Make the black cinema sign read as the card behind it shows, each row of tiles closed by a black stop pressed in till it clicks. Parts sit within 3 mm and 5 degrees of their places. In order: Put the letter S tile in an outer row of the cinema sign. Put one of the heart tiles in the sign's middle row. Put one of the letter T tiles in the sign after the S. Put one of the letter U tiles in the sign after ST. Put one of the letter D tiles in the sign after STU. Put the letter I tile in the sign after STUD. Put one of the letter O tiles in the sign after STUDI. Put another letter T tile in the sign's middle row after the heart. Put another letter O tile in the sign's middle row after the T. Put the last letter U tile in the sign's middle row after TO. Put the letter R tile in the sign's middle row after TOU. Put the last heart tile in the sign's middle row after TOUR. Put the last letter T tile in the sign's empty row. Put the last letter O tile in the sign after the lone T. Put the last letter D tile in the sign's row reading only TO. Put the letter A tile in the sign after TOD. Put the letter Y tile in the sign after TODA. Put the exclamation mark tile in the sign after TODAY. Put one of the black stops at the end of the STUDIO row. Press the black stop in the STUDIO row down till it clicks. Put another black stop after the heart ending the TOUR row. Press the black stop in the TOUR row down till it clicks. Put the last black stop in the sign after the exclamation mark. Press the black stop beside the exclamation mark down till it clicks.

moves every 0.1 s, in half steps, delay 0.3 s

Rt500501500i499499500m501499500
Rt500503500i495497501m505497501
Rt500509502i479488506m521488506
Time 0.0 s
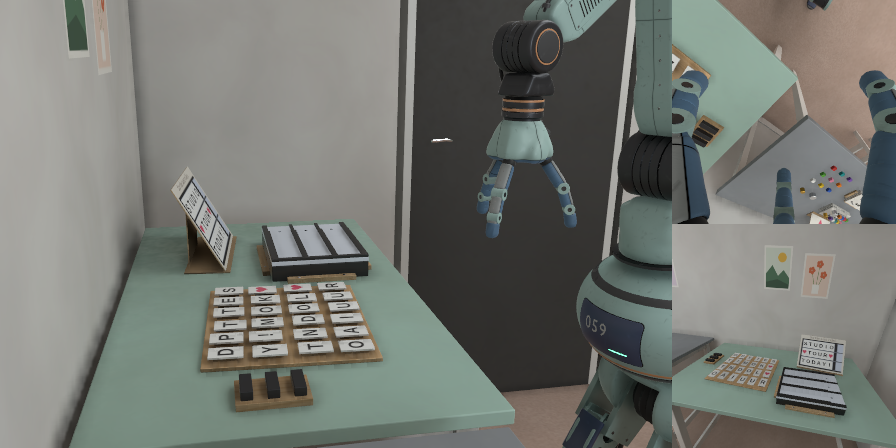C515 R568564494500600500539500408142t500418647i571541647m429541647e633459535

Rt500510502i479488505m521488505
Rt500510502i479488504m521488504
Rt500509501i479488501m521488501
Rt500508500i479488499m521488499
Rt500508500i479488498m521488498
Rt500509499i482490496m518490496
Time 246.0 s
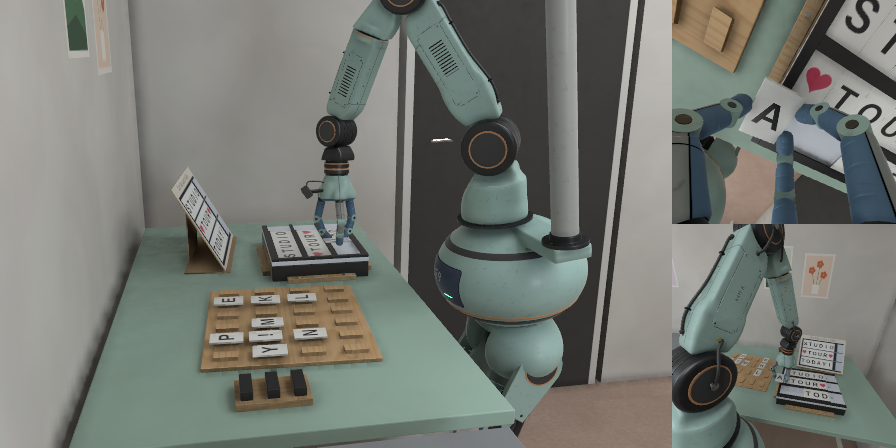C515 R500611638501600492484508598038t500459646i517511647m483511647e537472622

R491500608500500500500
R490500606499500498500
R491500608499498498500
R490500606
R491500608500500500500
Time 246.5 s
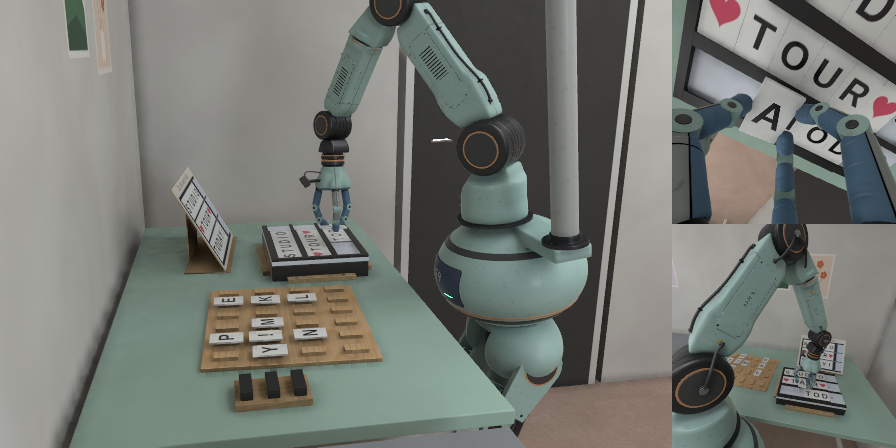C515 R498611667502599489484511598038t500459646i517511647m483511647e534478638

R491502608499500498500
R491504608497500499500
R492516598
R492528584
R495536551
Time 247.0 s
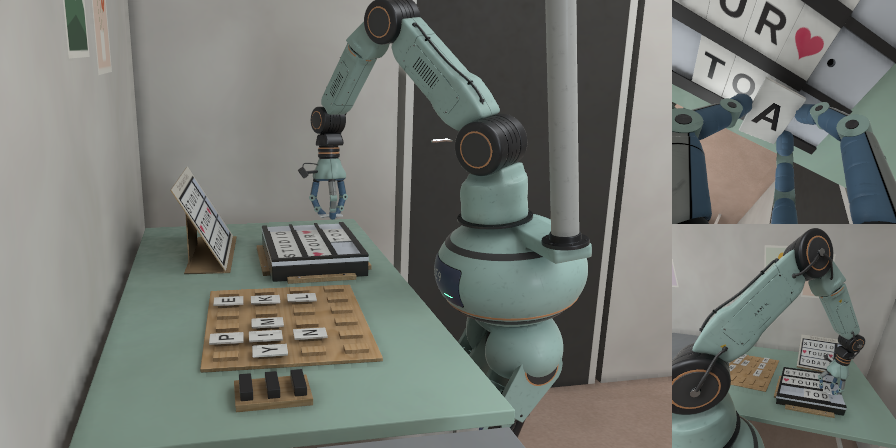C515 R496612696503599487483513598038t500459646i517511647m483511647e532488654

R499538520
R499524503
hold
hold
hold
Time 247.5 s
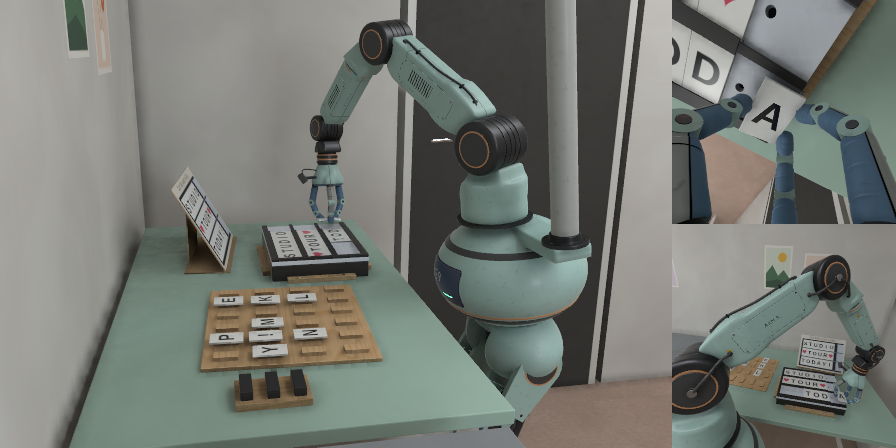C515 R495620708503599486484514598038t500459646i517511647m483511647e530498663

R502504499502498499500
R502510499
R500512500
R500510500
R500506500
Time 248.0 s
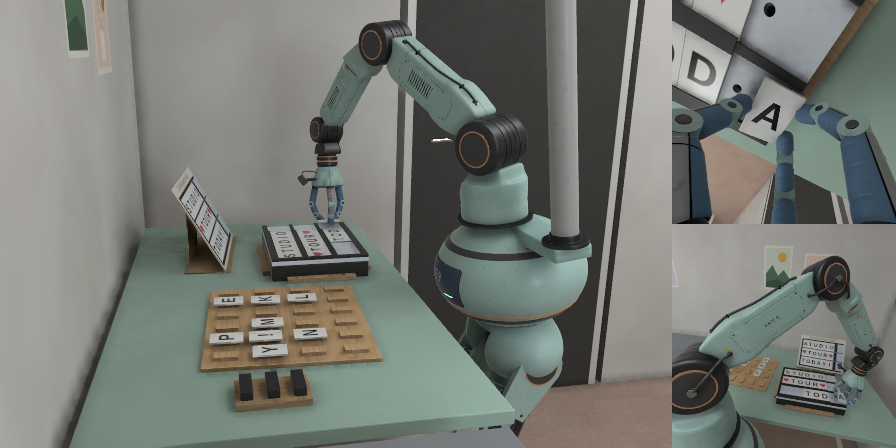C515 R495621708503599488483513598038t500459646i517511647m483511647e530498663

hold
hold
Rt500494500i499498499m500498499
Rt500492501m500497499
Rt500492501i498497499m500496499
Rt500493500i499499500m500498500
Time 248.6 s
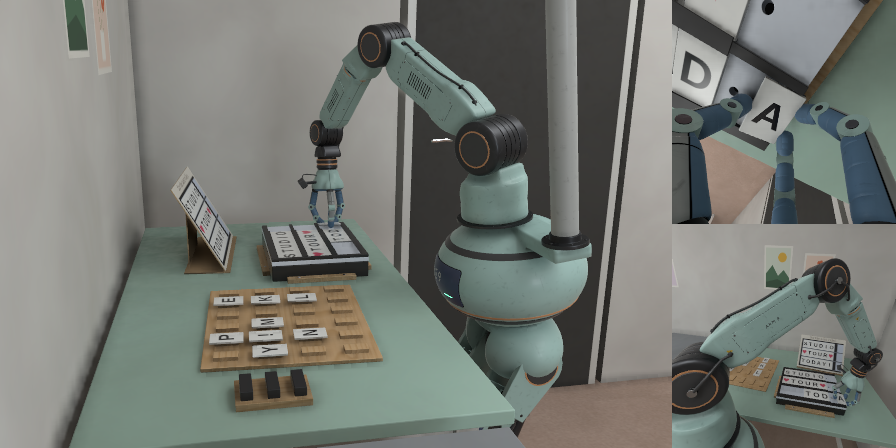C515 R495622708503599488483513598038t500459646i517511647m483511647e529499664

Rt500498499m500501500
Rt500501499i501501500
Rt500503500
hold
hold
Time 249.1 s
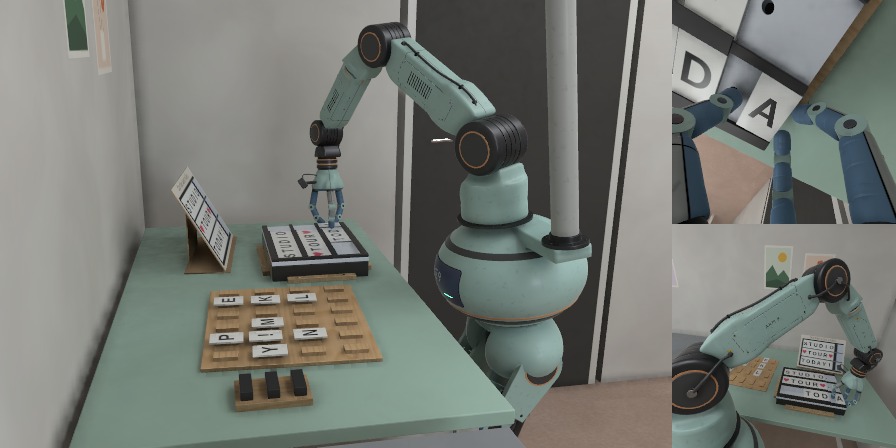C515 R495622708503599488483513598042t500449647i516508646m483508646e529499664

hold
R500492500
R499484498498498501500
R502488489
R505496475
R507500460
R508500447
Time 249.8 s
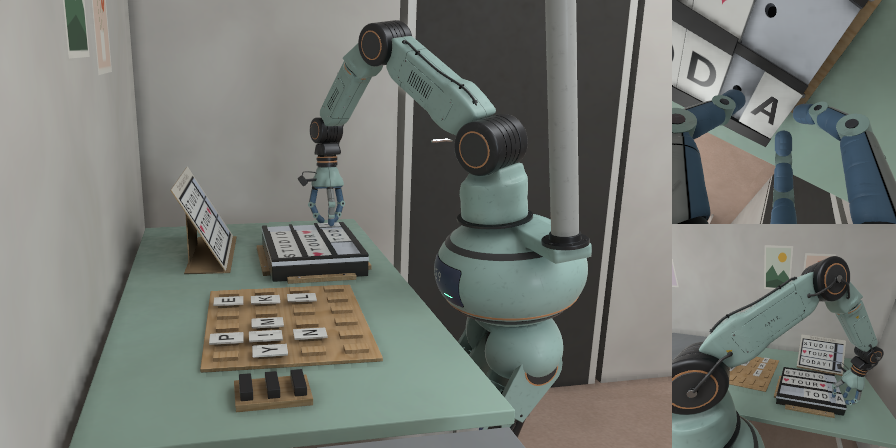C515 R495620707502599487482513597042t500451647i517509646m483509646e530498663

R509502444
R510500449
R507500460499500498500
R506500472
R503502486
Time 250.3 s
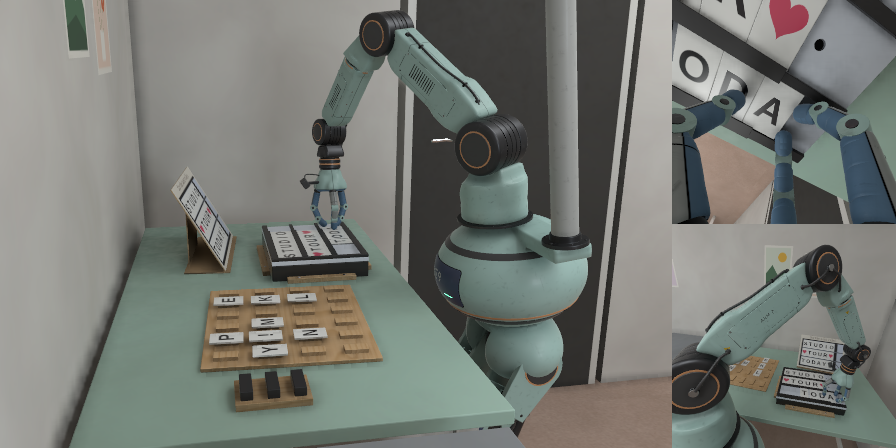C515 R497620695502599487482513597042t500451647i517509646m483509646e530493658

R501500494
hold
hold
R500482500
R497466492
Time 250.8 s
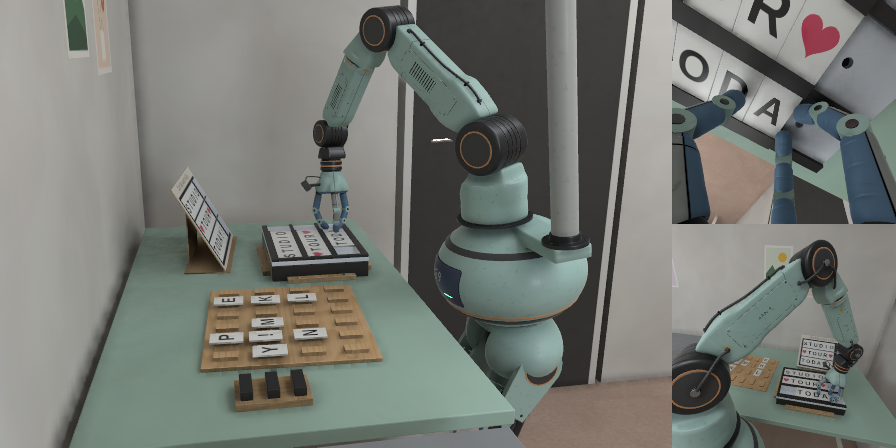C515 R498620690503599487482513597042t500451647i517509646m483509646e530490654

R494462461
R489466428
R485478407503502501500
R483490397
R484498394
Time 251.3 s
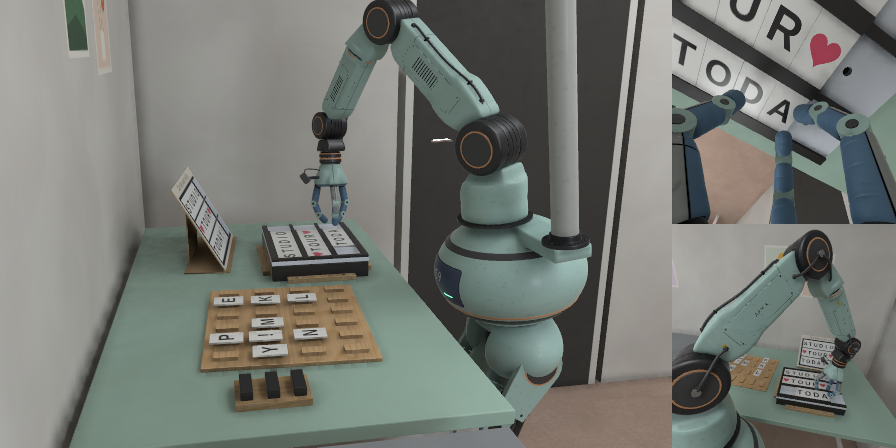C515 R497613682503599487482513597042t500451647i517509646m483509646e532484647

R483500392501500502500
R481500393503500501500
R483500392
R484500394500502500500
R483500397501502502500
